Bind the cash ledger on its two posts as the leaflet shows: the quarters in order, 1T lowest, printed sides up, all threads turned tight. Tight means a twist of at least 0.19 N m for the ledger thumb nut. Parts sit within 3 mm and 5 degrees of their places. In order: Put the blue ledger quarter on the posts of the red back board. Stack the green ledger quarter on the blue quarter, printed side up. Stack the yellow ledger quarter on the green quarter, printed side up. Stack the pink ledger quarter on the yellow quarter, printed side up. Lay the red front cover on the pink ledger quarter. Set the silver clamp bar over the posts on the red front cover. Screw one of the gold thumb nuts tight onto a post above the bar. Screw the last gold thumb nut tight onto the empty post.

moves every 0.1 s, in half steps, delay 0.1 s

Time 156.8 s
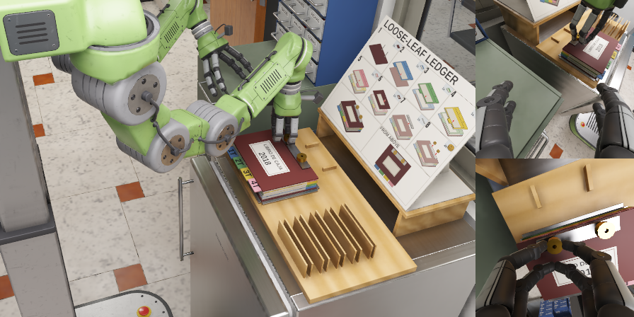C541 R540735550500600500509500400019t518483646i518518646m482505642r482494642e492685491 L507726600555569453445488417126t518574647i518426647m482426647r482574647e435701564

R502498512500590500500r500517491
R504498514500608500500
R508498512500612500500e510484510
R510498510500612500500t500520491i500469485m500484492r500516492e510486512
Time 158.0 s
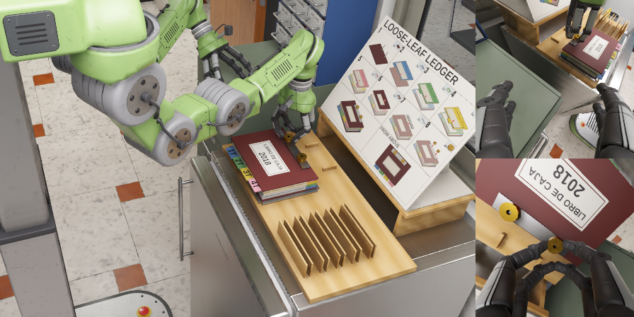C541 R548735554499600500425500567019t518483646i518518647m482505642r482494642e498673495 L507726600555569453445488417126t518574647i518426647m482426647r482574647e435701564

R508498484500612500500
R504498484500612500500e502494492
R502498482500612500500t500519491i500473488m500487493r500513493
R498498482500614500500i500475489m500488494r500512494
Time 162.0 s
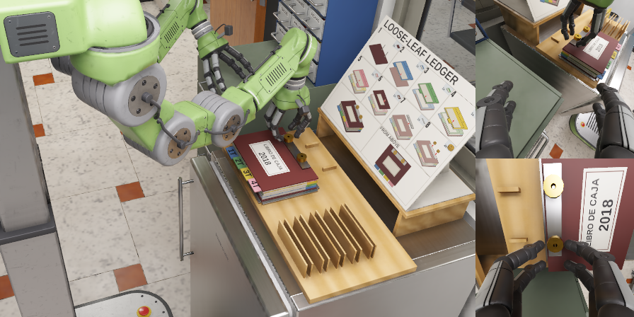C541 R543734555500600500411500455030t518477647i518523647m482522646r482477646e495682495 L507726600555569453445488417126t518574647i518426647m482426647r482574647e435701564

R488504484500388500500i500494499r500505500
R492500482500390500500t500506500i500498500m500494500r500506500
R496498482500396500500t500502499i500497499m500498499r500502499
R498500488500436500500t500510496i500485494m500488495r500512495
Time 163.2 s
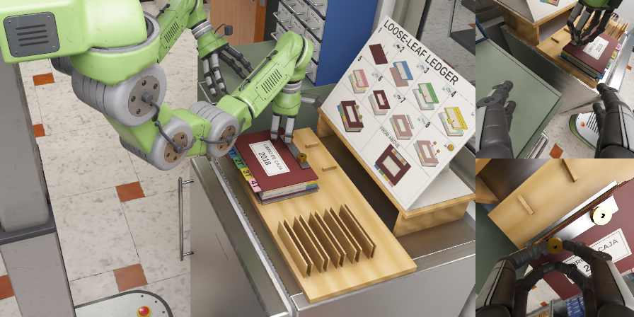C541 R541735552500600500469500405020t519483646i518519647m482507642r482493642e493686492 L507726600555569453445488417126t518574647i518426647m482426647r482574647e435701564

R510498510500610500500t500516494i500476490m500490496r500509496
R512498508500610500500t500518492i500473488m500488494r500512494
R514496504500610500500t500519491i500471486m500486492r500514492
R514496502500610500500t500521490i500468484m500484491r500517491
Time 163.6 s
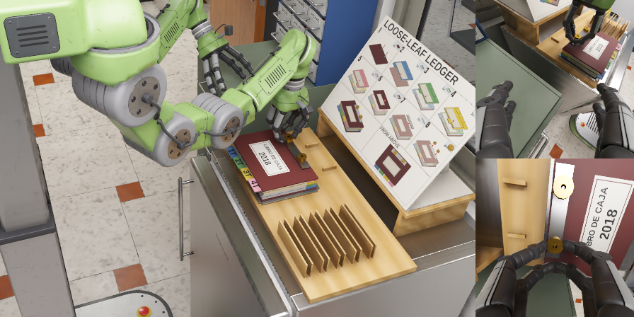C541 R543735555500600500409500460019t518483646i518519647m482505642r482494642e495682495 L507726600555569453445488417126t518574647i518426647m482426647r482574647e435700564

R514496498500610498500
R514498494500612498500
R514496492500612500500
R512496488500610500500
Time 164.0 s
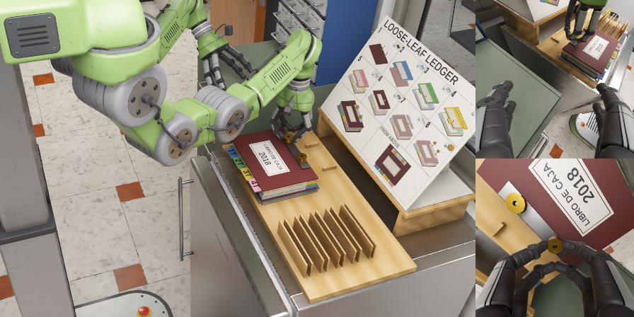C541 R547735554500600500409500541019t518483646i518518646m482505642r482495642e497678495 L507726600555569453445488417126t518574647i518426647m482426647r482574647e435700564

R510498486500610500500
R506496484500612500500
R504496484500612500500
R502498482500610500500
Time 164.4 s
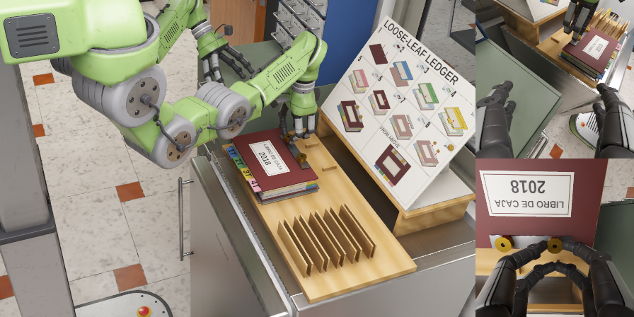C541 R549735551500600500481500598019t518483646i518518646m482505642r482495642e498675493 L507726600555569453445488417126t518574647i518426647m482426647r482574647e435700564

R496496482500610500500
R494496484500612500500
R492498486500612500500
R488496486500610500500i500470486
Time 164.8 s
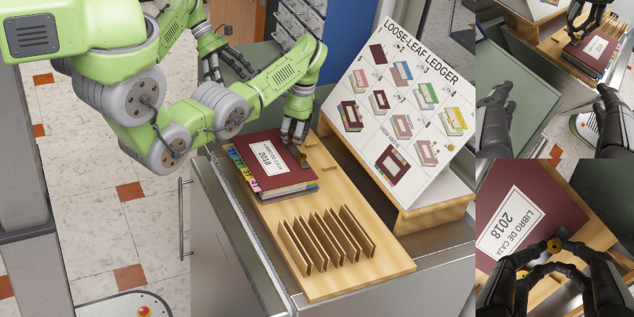C541 R548735548500600500551500586019t518483646i518517646m482505642r482495642e497673491 L507726600555569453445488417126t518574647i518426647m482426647r482574647e435700564

R486496488500610500500
R484498492500612500500
R482496496500612500500
R482496498500610500500
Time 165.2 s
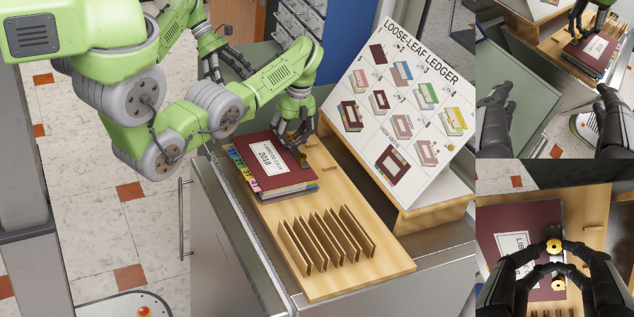C541 R546735546500600500598500519019t518482646i518517646m482505642r482495642e494671488 L507726600555569453445488417126t518574647i518426647m482426647r482574647e435700564

R484498502500610500500
R484498506500612500500t500517493i500477490m500488494r500512494
R486496508500612500500t500506498i500492497m500496498r500504498
R490496510500596500500t500499500i500501500m500501500r500499500
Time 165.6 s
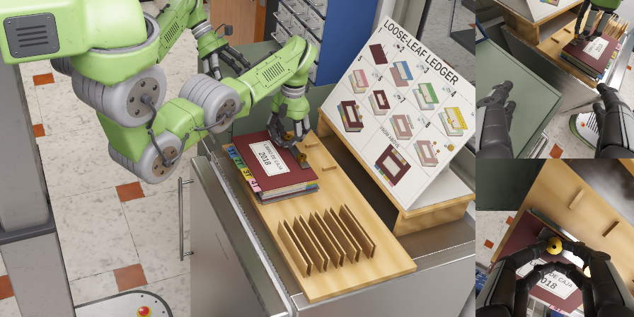C541 R542735547500600500579500439019t518483646i518518647m482505642r482495642e492667488 L507726600555569453445488417126t518574647i518426647m482426647r482574647e435700564

R498496500500516500500t500499500i500501500m500501500r500499500
R506494488500432500500t500498500i500501500m500501500r500499500
R510494486502396500500t500498500i500501500m500502500r500498500
R512498488502390500500t500495500i500503500m500507501r500493501
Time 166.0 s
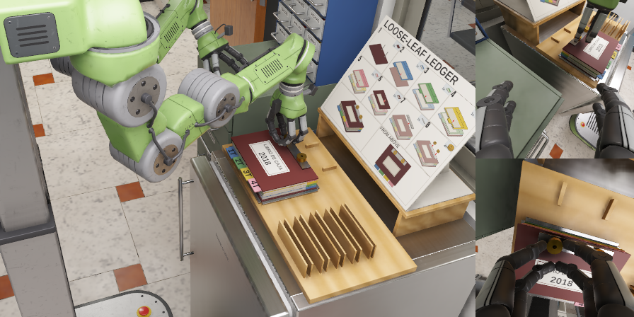C541 R542734548500600500570500428024t518480647i518520647m482507643r482493642e492665489 L507726600555569453445488417126t518574647i518426647m482426647r482574647e435700564

R514500490500388500500m500511503r500489503
R516498494500388500500t500498500m500512503r500489503
R516500498500388500500m500509503r500491503
R514500502500388500500m500506502
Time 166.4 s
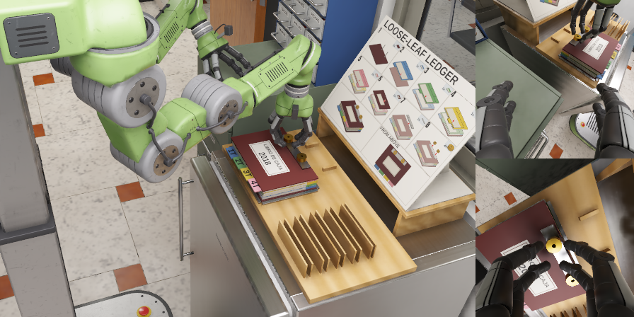C541 R545734546500600500600500504031t518476647i518523647m482517645r482483645e494668488 L507726600555569453445488417126t518574647i518426647m482426647r482574647e435700564

R512498506500388500500r500496501
R512496510502388500500
R508498510502390500500m500501500
R504500512502390498500
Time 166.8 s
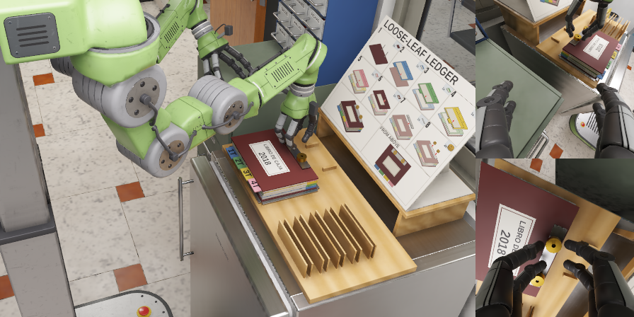C541 R548734548499600500562501578030t518476647i518523647m482522647r482478646e497670491 L507726600555569453445488417126t518574647i518426647m482426647r482574647e435700564

R502498514502388498500
R500498514500388500500
R496498514500388500500
R492498512502388500500
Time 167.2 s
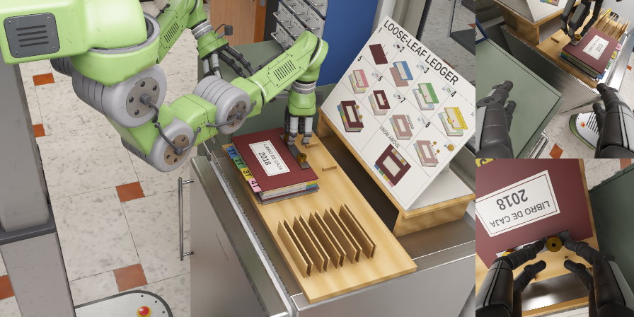C541 R549734551500600500483500599030t518476647i518523647m482523647r482477646e498672493 L507726600555569453445488417126t518574647i518426647m482426647r482574647e435700564

R488498510502390500500
R484498508502390498500
R482498504500390498500
R482498502500388500500
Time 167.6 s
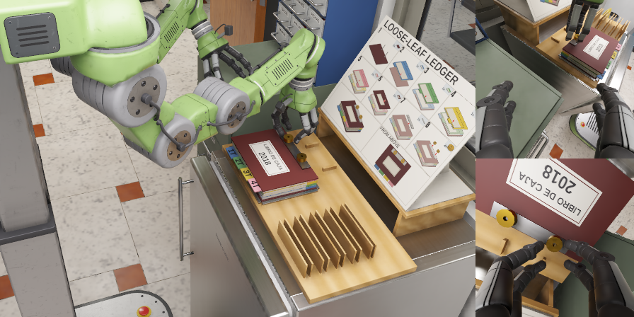C541 R547734555500600500415500553030t518476647i518523647m482523647r482477646e497674495 L507726600555569453445488417126t518574647i518426647m482426647r482574647e435700564

R482498500500388500500
R484498496502388500500
R484500490500390500500
R484500488500390500500t500503500i500496499m500497500r500502500
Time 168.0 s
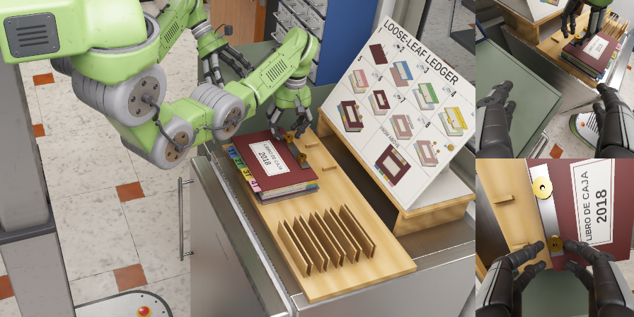C541 R543734555500600500408500461030t518476647i518523647m482523647r482477646e495679494 L507726600555569453445488417126t518574647i518426647m482426647r482574647e435700564

R486500486500388500500t500505500i500494499m500495500r500504500
R488502484500388500500t500505500m500495500
R492502482500390500500t500505500i500499500m500495500r500504500
R496500482502398500500t500505500m500495500r500504500
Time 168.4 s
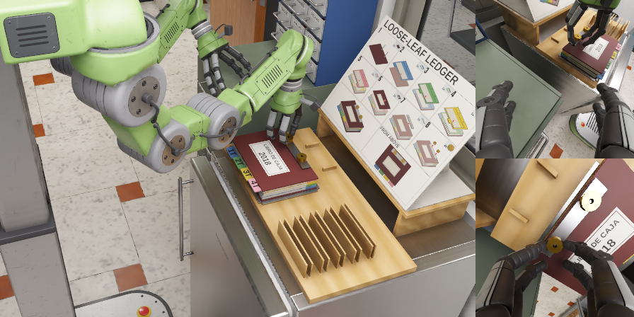C541 R541735553500600500459500409023t518481647i518520647m482519647r482480646e493682492 L507726600555569453445488417126t518574647i518426647m482426647r482574647e435700564

R498500488502436500500t501500500r500504501
R498500494500476500500t500502499m500499499r500501500
R498498496t500509496i500487495m500489495r500510496
Rt500518493i500475490m500479490r500520490
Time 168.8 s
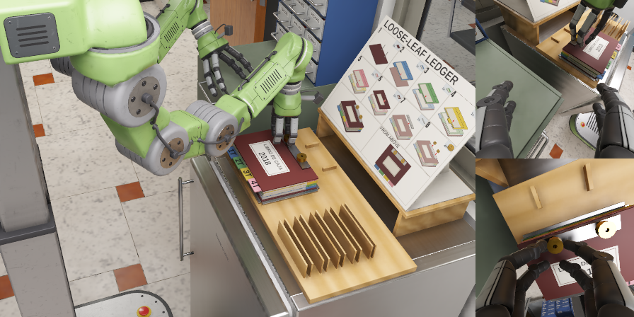C541 R540735550500600500508500400023t519482647i518521647m482515647r482484647e492685491 L507726600555569453445488417126t518574647i518426647m482426647r482574647e435700564

R500498498500510500500t500525488i500466483m500471484r500529484
R500498504500548500500t500526487i500465482m500476486r500524486
R502498510500590500500m500479488r500522488
R504498512500610500500t500524489i500467484m500480489r500520489
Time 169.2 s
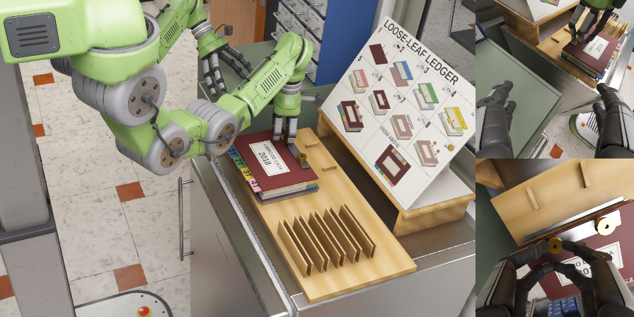C541 R540735552500600500483500402019t518484646i518518646m482504642r482494642e493683492 L507726600555569453445488417126t518574647i518426647m482426647r482574647e435700564

R508496512500612500500t500523489i500468485m500482490r500519490
R510498510500612500500
R512498508500614500500t500521490i500470486m500483491r500517491
R514498504500612500500t500520491i500471487m500484492r500516492
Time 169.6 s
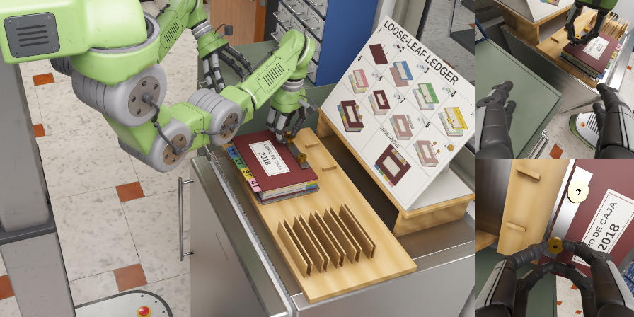C541 R543735554500600500414500449019t518484646i518519646m482504642r482493642e495678494 L507726600555569453445488417126t518574647i518426647m482426647r482574647e435700564

R514498502500612500500i500472487m500485492
R514498498500612500500r500515492
R514498494500612500500t500519492i500473488m500486493r500515493
R514496492500612500500m500487493r500514493e510488500
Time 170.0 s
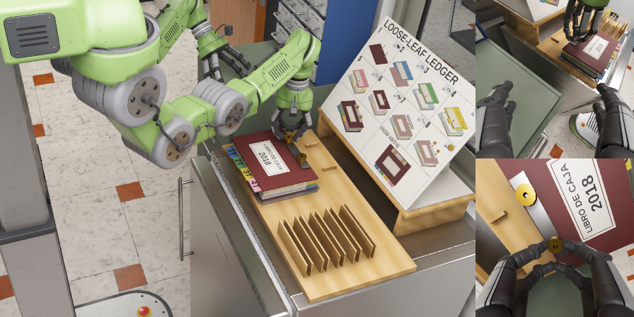C541 R546735555499600500402499520019t518484646i518519646m482504642r482493643e497674495 L507726600555569453445488417126t518574647i518426647m482426647r482574647e435700564

R512498488500612500500t500518492i500474488
R508498486500612500500
R506498484500614500500i501475489m500488493r500513493
R504498484500614500500m500488494r500513494
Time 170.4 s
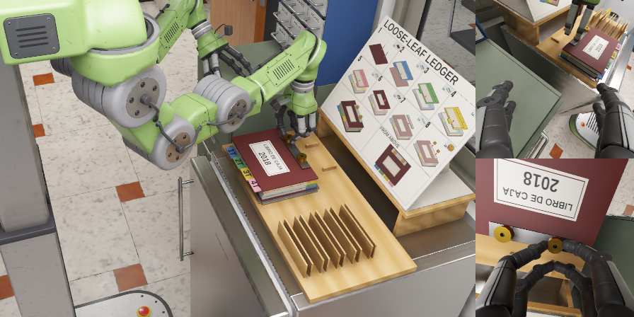C541 R549735552499600500461500592019t518483647i518518646m482504642r482493643e498671494 L507726600555569453445488417126t518574647i518426647m482426647r482574647e435701564

R500498482500612500500
R496496484500612500500
R494498484500612500500e494504490
R492498486500612500500e492508490
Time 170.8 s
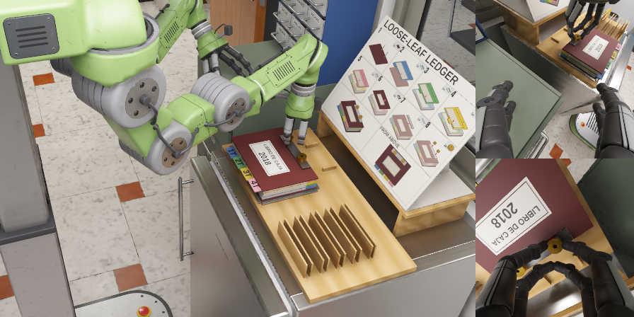C541 R548735549499600500543500590019t518483647i518518646m482504643r482493643e497670491 L507726600555569453445488417126t518574647i518426647m482426647r482574647e435701564

R488496488500614500500e490502490
R486498490500614500500e490504492
R484498492500614500500e490506494
R484496496500612500500e490506496
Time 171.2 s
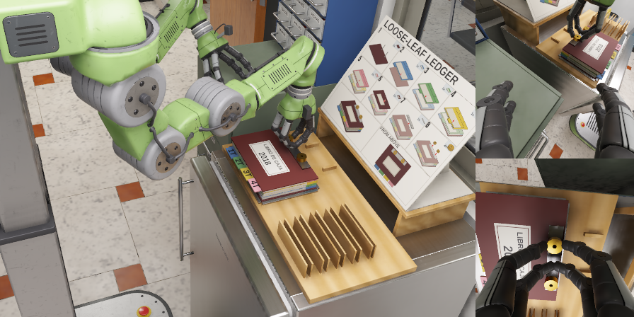C541 R546735546500600500597500526019t518483647i518518646m482504643r482493643e494671488 L507726600555569453445488417126t518574647i518426647m482426647r482574647e435700564

R484498500500612500500e492502500
R484498502500614500500e492498502 Le500500500
R486498506500612500500t500514494i501482493m500491495r500510495e494500504
R488498508498612500500t500505498i500494498m500497498r500503498e498494508 Le502504502
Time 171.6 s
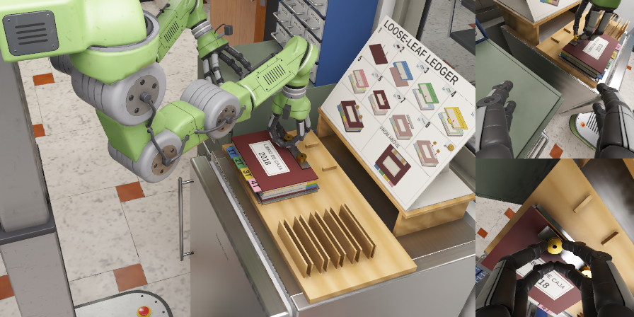C541 R543735547500600500588500453019t518483647i518518646m482504643r482493643e492671488 L507726600555569453445488417126t518574647i518426647m482426647r482574647e435700564

R490496508498598500500t500499500i500501500m500501500r500499500e500498508
R498492500500518500500t500499500m500501500r500499500e500506502
R506488490502434500500t500499500i500502500m500502500r500498500e502514496 Le502500502
R510490484502396500500t500498500i500501500m500502500r500498500e506508496
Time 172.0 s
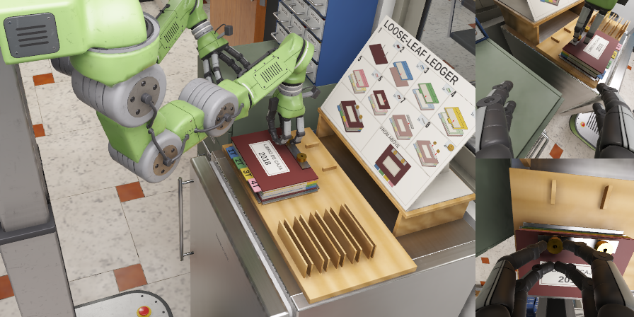C541 R541735549500600500551500414023t518481647i518520646m482506643r482491643e492671489 L507726600555569453445488417126t518574647i518426647m482426647r482574647e435701564

R510496486500388500500t500495500i500505500m500508501r500493501e508508498 Le502496502
R514498490500388500500t501495499i500503500m500513502r500490502e510512502 Le502496502
R516498494500390500500t501498500i500501500m500513503r500490503
R516500498500390500500m500510503r500492502
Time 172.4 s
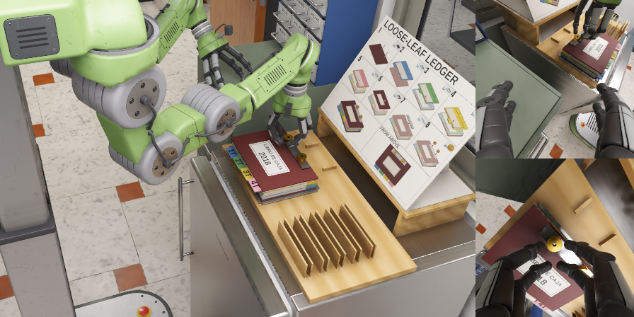C541 R544734546500600500598500478031t518477647i518523646m482512644r482486644e493674488 L507726600555569453445488417126t518574647i518426647m482426647r482574647e435700564

R514500502502388500500
R514498506502388500500m500503501
R512498508502388500500
R508498510500388500500r500499501
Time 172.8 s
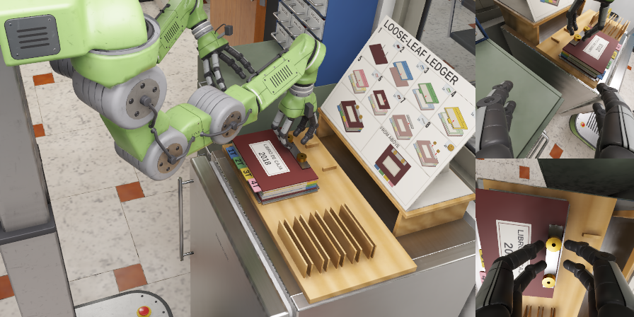C541 R547734547499600500581500559030t519477647i518523646m482522647r482478646e496675490 L507726600555569453445488417126t518574647i518426647m482426647r482574647e435700564

R506498512500388498500
R504498514502388498500
R500498514502390500500
R494498514500390500500
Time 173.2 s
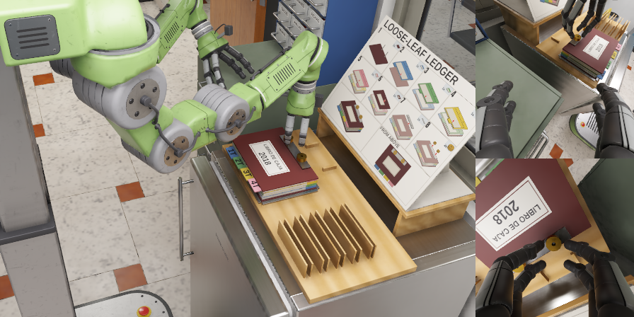C541 R549734551500600500499500600030t519477647i518523646m482522647r482477647e498676493 L507726600555569453445488417126t518574647i518426647m482426647r482574647e435700564

R492498512500388500500
R490498510502388500500
R486498508502390500500
R484498506500390500500
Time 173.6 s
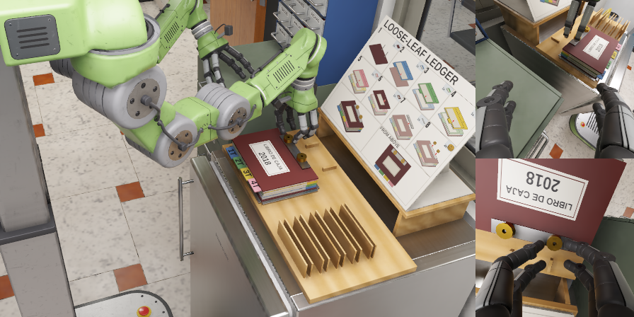C541 R548734554500600500424500565030t519477647i518523646m482522647r482477647e498678495 L507726600555569453445488417126t518574647i518426647m482426647r482574647e435700564

R482498504500390500500
R482500500502388500500
R482500496502388500500
R482498492500390500500
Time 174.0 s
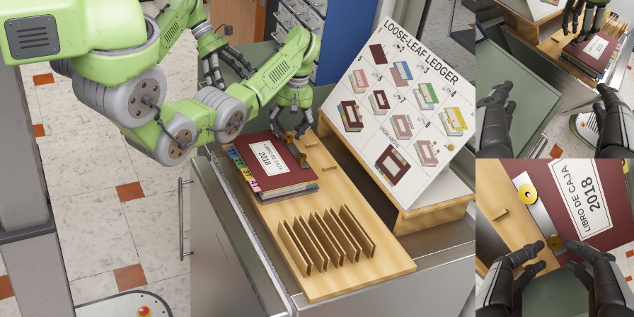C541 R544734555500600500401500486030t519477647i518523646m482522647r482477647e496681495 L507726600555569453445488417126t518574647i518426647m482426647r482574647e435700564

R484498490500390500500t500503500i500498500m500497500r500504500
R486500486500388500500t500506500i500496500m500495500r500506500
R488498484502388500500i500496500r500506500
R492498482502388500500t500506500i500496500m500495500r500506500
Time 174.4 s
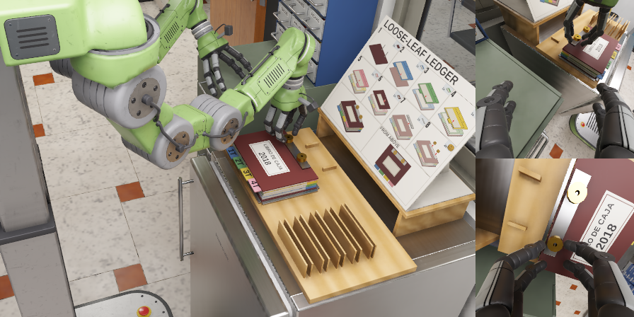C541 R541734554500600500436500423026t519479647i518521646m482520647r482480647e494684494 L507726600555569453445488417126t518574647i518426647m482426647r482574647e435700564

R494500480500396500500t500506500i500501500m500495500r500506500
R498500488500436500500t500501500i500501500m500495500r500506500
R498500494i500501500m500495500r500506499
Rm500495500r500506499
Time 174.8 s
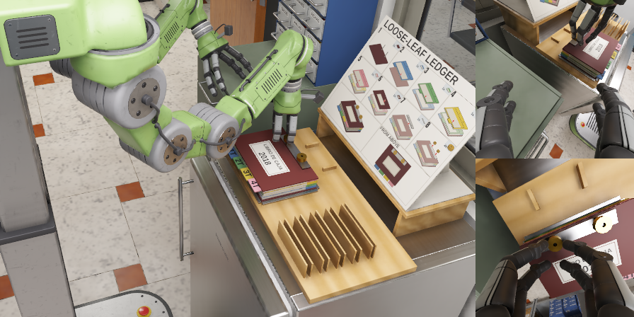C541 R540734551500600500502500400022t519483647i518521647m482514647r482488647e493688492 L507726600555569453445488417126t518574647i518426647m482426647r482574647e435700564

R498500496500500500500m500495500r500506500
Rm500495500r500505500e504506506
Rm500495500r500504500
Rt499502499m500497500r500501500
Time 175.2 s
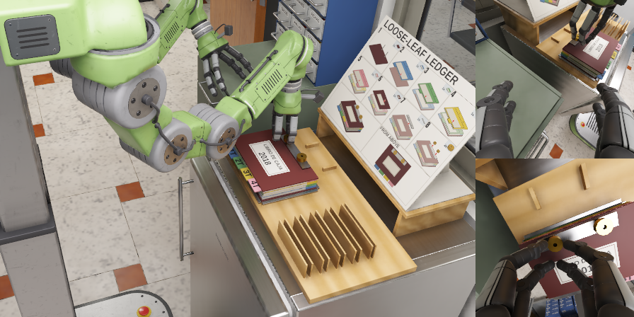C541 R540734551500600500502500400022t519482647i518521647m482509647r482494647e493688492 L507726600555569453445488417126t518574647i518426647m482426647r482574647e435700564

Rt499512495i500486495m500487493r500514493
Rt500521491i500472488m500475485r500526484
Rt500527486i500464481m500467476r500534475
Rt500520490i500473487m500473483r500528482
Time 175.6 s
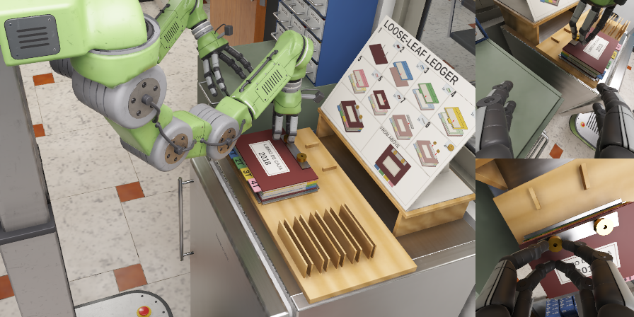C541 R540734551500600500502500400016t518486646i518517645m482506646r482495646e493688492 L507726600555569453445488417126t518574647i518426647m482426647r482574647e435700564

Ri500474487r500528482
Rt500517491i500473486m500472482r500529481
Rt500518490i500472485m500471481r500530480
Rt500519490i500471484m500470480r500531479
R496510498500504502500
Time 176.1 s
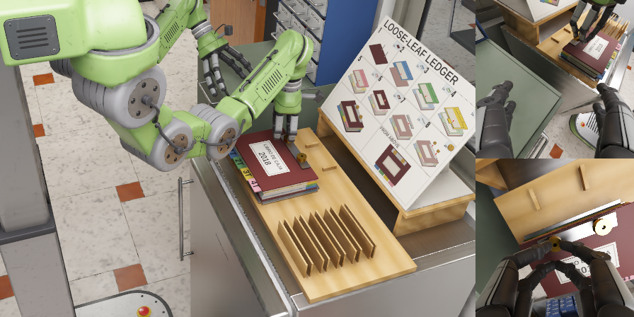C541 R541733551500600500502500400010t518489645i518515645m482506645r482496645e493688492 L507726600555569453445488417126t518574647i518426647m482426647r482574647e435700564

R498518498500514502500t500520489i500469483m500469479r500532478
R498522502500540502500
R498526508498568502500
R500530510498582504500
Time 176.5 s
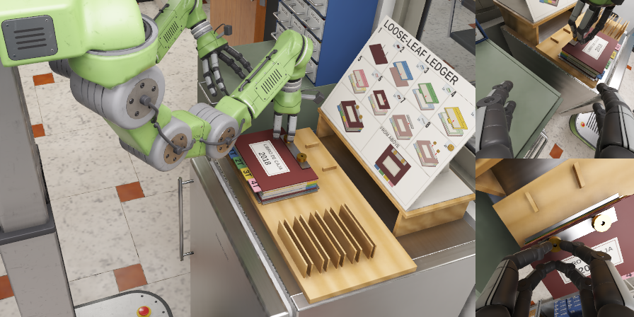C541 R541733551501600501487501401010t518489645i518515645m482505645r482496645e493688492 L507726600555569454445488417126t518574647i518426647m482426647r482574647e435700564

R502534510500584504500
R504534508500584504500
R504532506502586504500
R506532506502586504500
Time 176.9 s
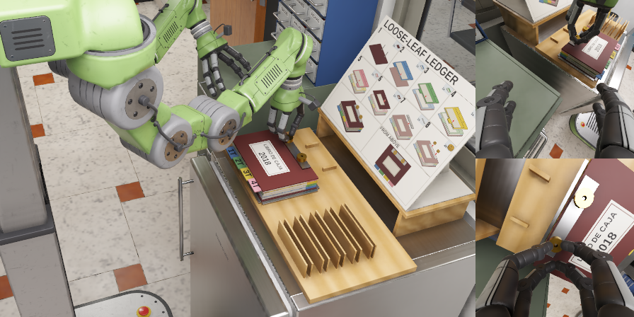C541 R542734554502600499426501433010t518490644i518517644m482505645r482496645e495683495 L507726600555569454445488417126t518574647i518426647m482426647r482574647e435700564

R508532504502584506500
R508532502502584504500
R508532502502584502500
R510532500504584502500
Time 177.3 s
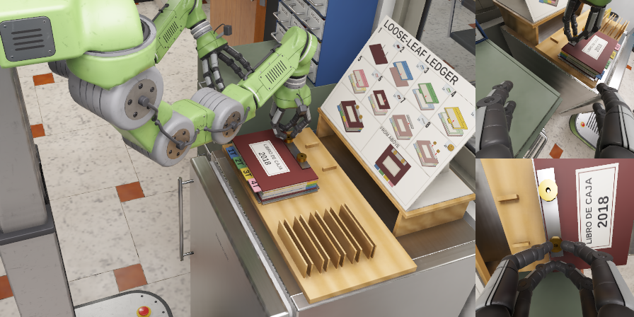C541 R544734555501600499402501482010t518490644i518517644m482505645r482496645e496680496 L507726600555569454445488417126t518574647i518426647m482426647r482574647e435700564

R510532498504584502500
R510532498504586502500
R510532496502586502500
R510532494502586502500
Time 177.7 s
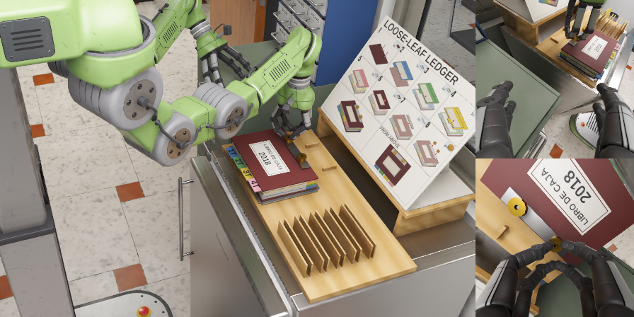C541 R547734554501600499410501544010t518490644i518516644m482505645r482496645e498677496 L506725600555569454445488417126t518574647i518426647m482426647r482574647e435700564

R508532492502586500500
R508532492502584500500
R506532490502586500500
R506532488502586500500
